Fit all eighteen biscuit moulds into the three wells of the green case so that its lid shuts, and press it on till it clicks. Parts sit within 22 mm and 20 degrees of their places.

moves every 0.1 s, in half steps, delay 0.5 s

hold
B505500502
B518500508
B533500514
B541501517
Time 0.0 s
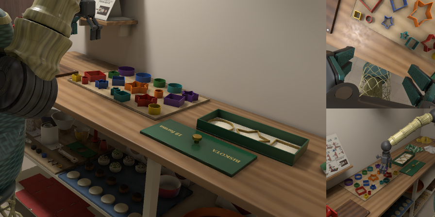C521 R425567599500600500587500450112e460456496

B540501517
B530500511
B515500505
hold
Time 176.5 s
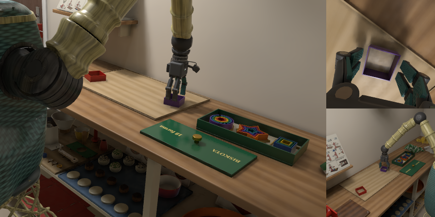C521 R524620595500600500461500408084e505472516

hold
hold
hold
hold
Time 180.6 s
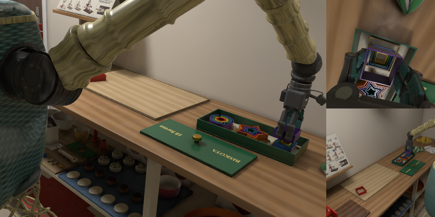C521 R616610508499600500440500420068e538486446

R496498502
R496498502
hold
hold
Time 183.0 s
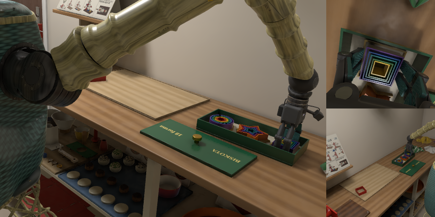C521 R616622508500600500440500420082e542491448

hold
hold
R500500500
hold
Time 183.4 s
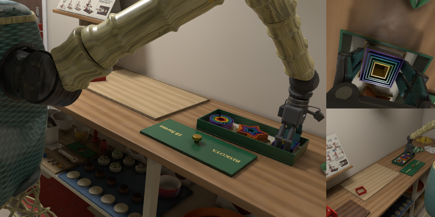C521 R617623508500600501440500420082e542491448

hold
hold
hold
R497464500
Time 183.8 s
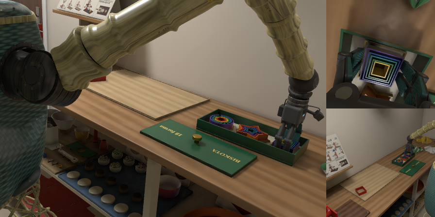C521 R616623508500600500440500420082e542491448

R494438503e478472488
R479440513e476468494
R460462528499502499512e478470509
R439478547499504499500e475468526
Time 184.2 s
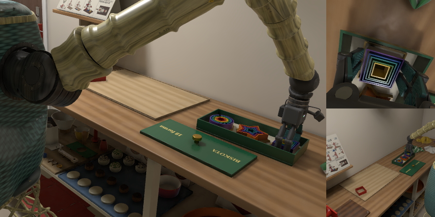C521 R617623508500600501440500420082e542492448

R421486563500504500500e473466537
R411490567499504501500e474468545
R410492569500504500500e474470545
R410494569500504500500e473472546
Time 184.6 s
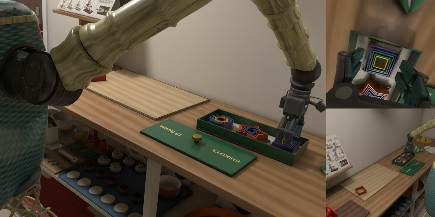C521 R615614509500600501440501420082e538486447

R411496567501506501500e472474547
R415496566e469474550
R414496567501504501500e467474552
R410494572501504501500e466476553
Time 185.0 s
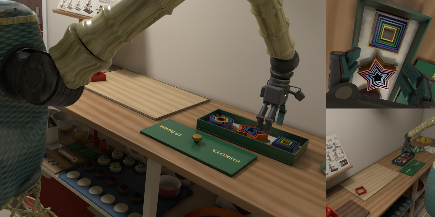C521 R600611521501600500437500422094e531478455

R407492572501504501500e463478556
R410494569499504501500e460480556
R410496569500504500500e462482558
R413498569501504501500
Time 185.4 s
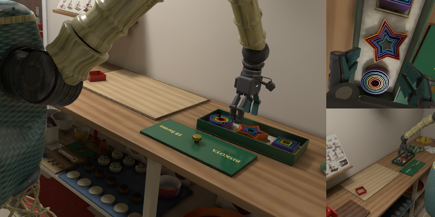C521 R581610535501600500434501424094e524471466

R411496567501504501500
R411496570501506501500e456488558
R411496570e458492553
R411498570501504501500e456494555
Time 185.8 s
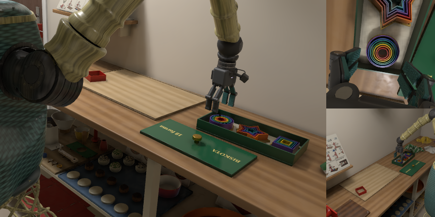C521 R562609550501600500432500427094e515466479

R410498569501504501500e453494558
R411498570501504501500e452496556
R411498570501504501500e451498555
R411498570501504501500e451500555
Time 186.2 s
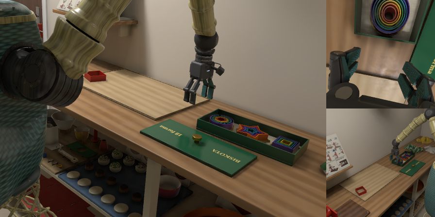C521 R543608565501600500429501429094e505462493

R408498570501504501500e450502552
R410498569501504501500e449504551
R410498569500504500500e446506551
R411498570500504500500
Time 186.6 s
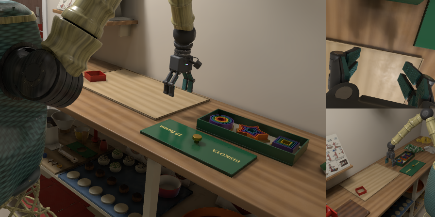C521 R523608580501600500427501431094e494460506

R413500569501504501500
R413500569501506501500
R410500569e447516547
R410500569501504501500e450518544
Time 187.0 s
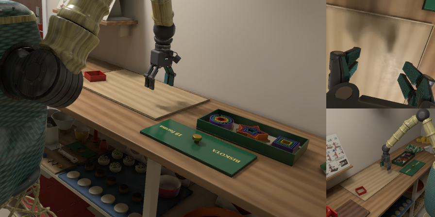C521 R504608595501600500425500434094e482460518

R413502569501504501500e447520544
R413502569501504501500e446522545
R410502569501504501500e445524544
R411504570501504501500e443526543
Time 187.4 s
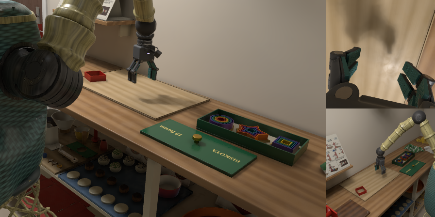C521 R485608610501600500423500437094e469463529

R411506567500504500500e445532544
R413506569500504500500e450534541
R411504567501504501500e473536540
R415506566501506501500e494538538
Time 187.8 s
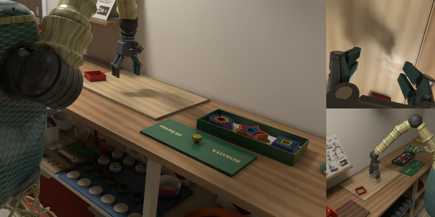C521 R463608627500600500420500439094e453468542

R422506561e500540538
R439512547501504501500e502538532
R458514532e509530525
R481510515e512516514
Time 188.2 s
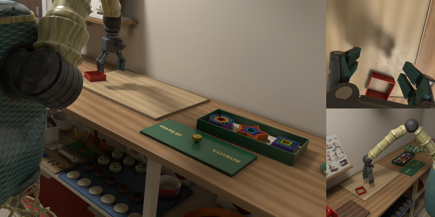C521 R447609640501600499419500442094e444474549

Re507504504
R500500500
hold
hold
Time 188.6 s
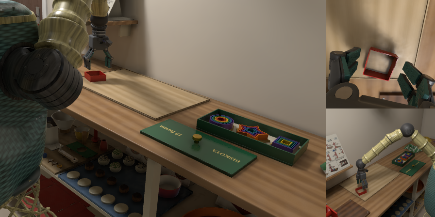C521 R430611653500600499417500444094e443482557

hold
R501500499
R501502499
hold
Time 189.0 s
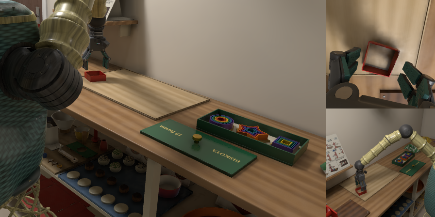C521 R428612655500600500417500445094e444484559

R501500499
hold
hold
R500530503
R500556503501502499500e499530524
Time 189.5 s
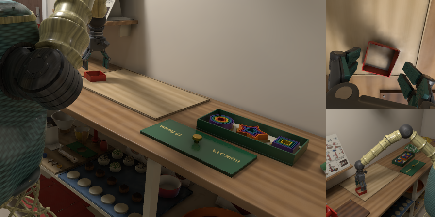C521 R428613655500600500417500445094e444484559

R500554503
R501528501
R499510499500500500500
hold
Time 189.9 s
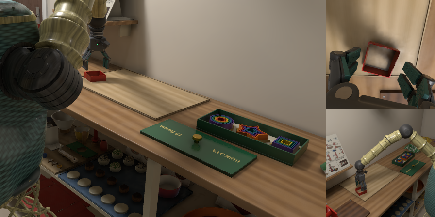C521 R428613655500600500417500445094e444484559

hold
R500500500500500500482
hold
hold
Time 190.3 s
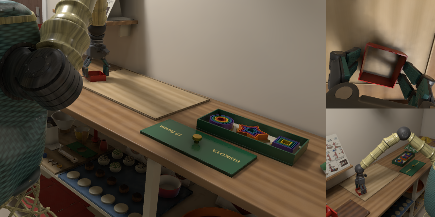C521 R428622655500600500416500445094e444489563

hold
R500500500500500500495
hold
hold
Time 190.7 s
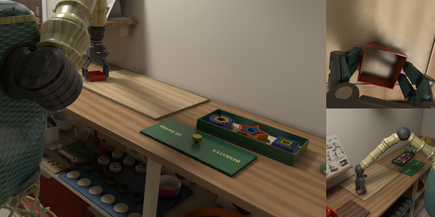C521 R428623655500600500416500445094e444489563

hold
R500482500
R500464500
R500448500
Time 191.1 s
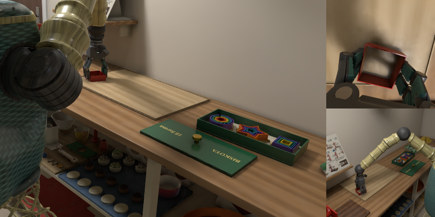C521 R428623655500600500416500445077e444489563

R501444496
R515452487e516470474
R533466474500498500500
R557482457500496500500
R573490443499494501500
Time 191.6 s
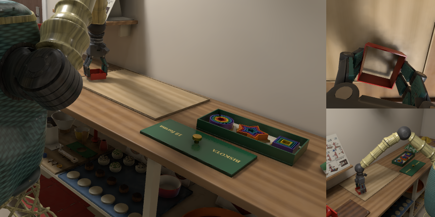C521 R428618655500600500416500445077e444486560

R580494436e560466457
R586494433499496499500e562468454
R586494433499496499500
R585494434499496499500
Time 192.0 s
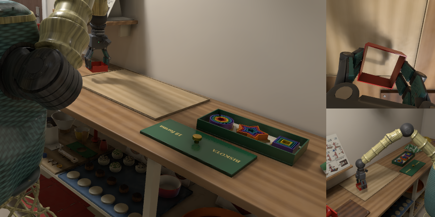C521 R432609652500600501417501445077e447481555

R585496434499496499500e555476450
R585496434500496500500e560478449
R586496433500496500500e557480449
R585494434499496499500e554482449
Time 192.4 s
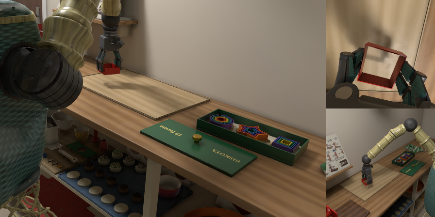C521 R448608639500600501419500442077e459473546

R585496434499496499500e554486449
R585498434499496499500e554488446
R585498434499496499500
R585498434499496499500
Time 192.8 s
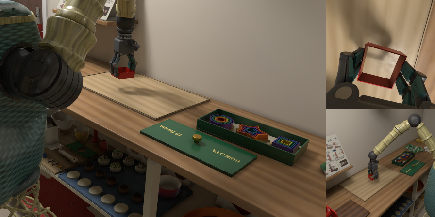C521 R469607623500600501421500439077e474467532

R585498434499496499500e554494443
R585498434499496499500
R585500434500496500500
R583500433500496500500e549500439
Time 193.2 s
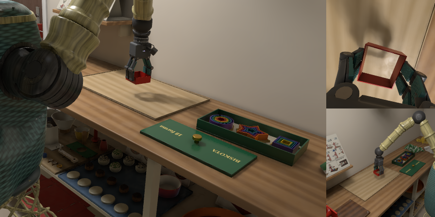C521 R488606608500600501423501436077e486464521

R583498433499496499500e549504439
R585500434499496499500e544506439
R583500436499496499500e542508438
R585500434499496499500e542508438
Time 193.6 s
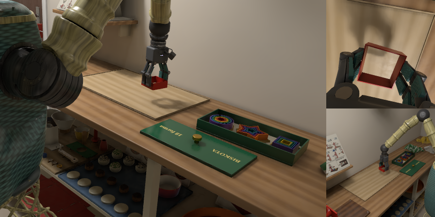C521 R506606594500600501425500434077e498463508

R586498433499496499500e541508437
R585498434499496499500e538512437
R585500434499496499500e535514437
R583500436499494499500e534516438
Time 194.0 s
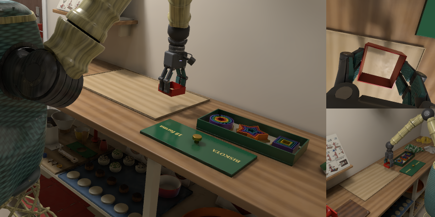C521 R522606582500600501427500432077e506464497

R585500434e532516440
R586500433499496499500e531518438
R585500434499496499500e530520440
R585500434499496499500e528522441
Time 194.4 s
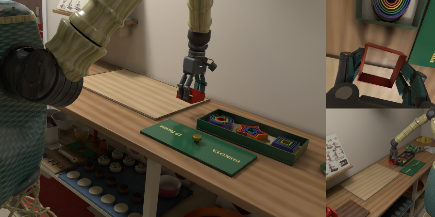C521 R540606567500600501429500430077e516466482

R586502436499496499500e528524444
R585502434499496499500e527526446
R585502434501496499500e524528448
R585502434500496497500e523528450
